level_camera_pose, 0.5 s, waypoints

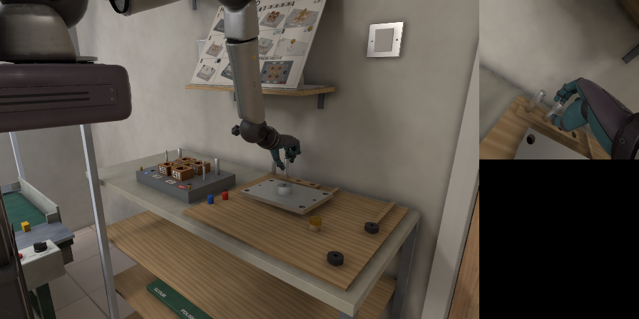R 151 304 961, 27 91 30, 61 -41 68, 28, tips 15 25 124, 24 68 125, 6 68 125, -10 40 66, -21 39 59. Base. Camera 380, 0 29 96, 100 1 0
R538576490527591530561459568028t500500500i500500500m500500500r500500500l500500500 B500500500

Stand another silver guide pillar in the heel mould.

R538576490527591530560460569012t500508500i500489500m500490500
